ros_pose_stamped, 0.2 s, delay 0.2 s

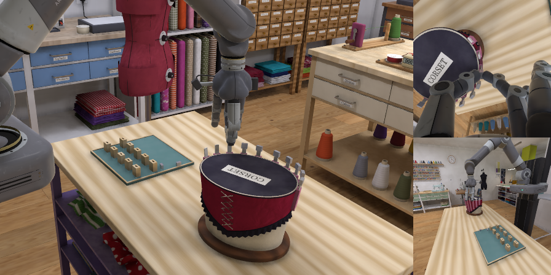R 612 -138 1013, -4 -8 -100, 62 78 -9, 2, tips 0 -15 175, 30 106 172, 0 10 178, -30 101 174. Base. Camera -201 -898 1520, 63 65 -42, 73 -68 4
pose: {position: {x: 0.6118, y: -0.1381, z: 1.0127}, orientation: {x: -0.327, y: -0.944, z: 0.045, w: 0.008}}
gripper: {position: 0.0018}
thumb: {thumb_x: 0.0000, thumb_y: -0.0151, thumb_z: 0.1754}
index: {index_x: 0.0303, index_y: 0.1061, index_z: 0.1716}
middle: {middle_x: 0.0000, middle_y: 0.0101, middle_z: 0.1775}
ring: {ring_x: -0.0303, ring_y: 0.1013, ring_z: 0.1744}
base: {forward: 0.0000, left: 0.0000, turn_left: 0.000}

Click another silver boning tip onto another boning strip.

pose: {position: {x: 0.6115, y: -0.1400, z: 1.0030}, orientation: {x: -0.327, y: -0.944, z: 0.045, w: 0.008}}
gripper: {position: 0.0000}
thumb: {thumb_x: 0.0000, thumb_y: 0.0015, thumb_z: 0.1677}
index: {index_x: 0.0303, index_y: 0.1078, index_z: 0.1708}
middle: {middle_x: 0.0000, middle_y: -0.0140, middle_z: 0.1652}
ring: {ring_x: -0.0303, ring_y: 0.1073, ring_z: 0.1702}
